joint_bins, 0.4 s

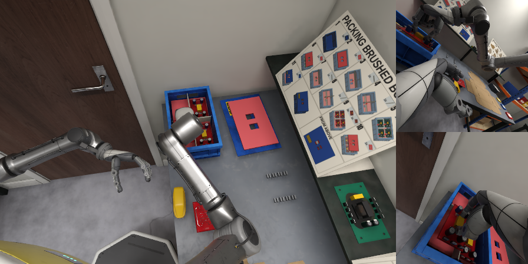R joints 26 28 -39 110 20 -75 30, 624 -128 943, 3 -1 -100, 92 39 3, 13, tips 15 31 134, 17 72 136, 7 49 67, -11 47 60. L joints 19 33 -43 106 113 -56 5, 370 -23 953, -78 -59 -20, -60 80 0, 81, tips 11 -2 134, 24 -100 135, 6 -99 135, -11 -100 132. Torso joints 855. Base. Camera 187 -297 1766, 47 12 -88, 25 -97 0

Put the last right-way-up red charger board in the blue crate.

118 123 123 109 117 151 125 0 127 125 129 127 132 129 128 128 128 128 128 128 128 128 128 128 128 128 128 200 128 128 128 128 128 128 128 128 128 128 128 128 128 128 128 128
